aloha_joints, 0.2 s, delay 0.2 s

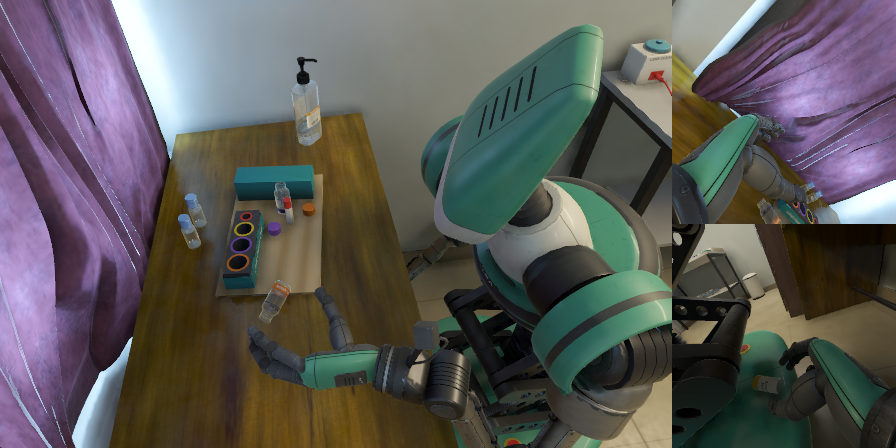R joints 7 14 -10 74 74 -83 -60, 216 -91 331, -73 40 -56, 48 88 0, 52, tips 15 13 124, 23 80 125, 6 80 125, -10 40 66, -21 39 60. L joints 44 13 -4 144 35 -68 92, 544 65 972, 34 -94 -1, -94 -34 1, 91, tips 15 6 124, 21 -100 125, 4 -100 125, -12 -101 122, -28 -100 105. Torso joints 47. Base. Camera 548 428 1508, -15 -68 -72, -96 27 -6
[0.772, 0.235, -0.078, 2.510, 0.612, -1.188, 1.607, 0.95, 0.015, 0.006, 0.124, 0.021, -0.100, 0.125, 0.004, -0.100, 0.125, -0.012, -0.101, 0.122, -0.028, -0.100, 0.105, 0.125, 0.249, -0.183, 1.284, 1.295, -1.447, -1.042, 0.55, 0.015, 0.013, 0.124, 0.023, 0.080, 0.125, 0.006, 0.080, 0.125, -0.010, 0.040, 0.066, -0.021, 0.039, 0.060, 0.047, 0.000, 0.000, 0.000]

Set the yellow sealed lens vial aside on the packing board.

[0.771, 0.235, -0.078, 2.510, 0.612, -1.188, 1.607, 0.96, 0.015, 0.006, 0.125, 0.021, -0.101, 0.125, 0.004, -0.100, 0.125, -0.012, -0.101, 0.122, -0.028, -0.100, 0.105, 0.131, 0.222, -0.200, 1.234, 1.280, -1.413, -1.073, 0.54, 0.015, 0.013, 0.124, 0.024, 0.081, 0.125, 0.006, 0.080, 0.125, -0.010, 0.040, 0.066, -0.021, 0.039, 0.060, 0.047, 0.000, 0.000, 0.000]
